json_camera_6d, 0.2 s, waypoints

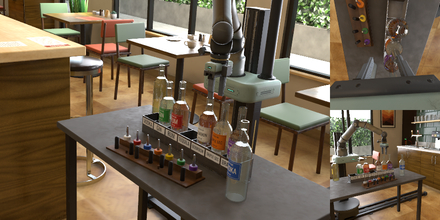R 186 -58 1600, -6 95 32, 67 -19 72, 54. Base. Camera 749, 6 -94 -32
{"arm": {"position": [0.186, -0.058, 1.600], "rotation": [-0.738, -0.260, 0.623, 0.672, -0.194, 0.715], "gripper": 0.054}, "base": [0.000, 0.000, 0.000]}

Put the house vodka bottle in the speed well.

{"arm": {"position": [0.143, -0.067, 1.584], "rotation": [-0.664, -0.280, 0.694, 0.745, -0.166, 0.646], "gripper": 0.054}, "base": [0.000, 0.000, 0.000]}
